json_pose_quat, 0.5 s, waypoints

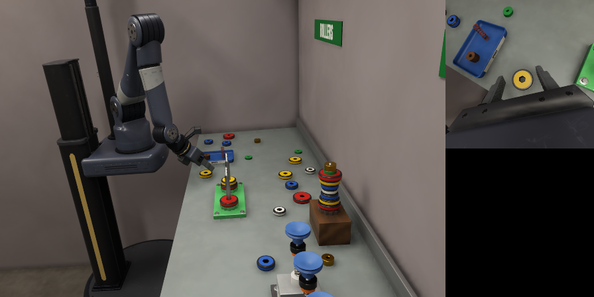R 346 -104 45, 50 42 -76, 65 -76 1, 68. Base. Camera 487 -1329 580, -5 93 -36, 100 2 -9
{"arm": {"position": [0.346, -0.104, 0.045], "rotation": [0.117, -0.880, -0.327, -0.326], "gripper": 0.068}, "base": [0.000, 0.000, 0.000]}

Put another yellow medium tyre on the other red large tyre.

{"arm": {"position": [0.346, -0.104, 0.017], "rotation": [0.122, -0.874, -0.341, -0.323]}}
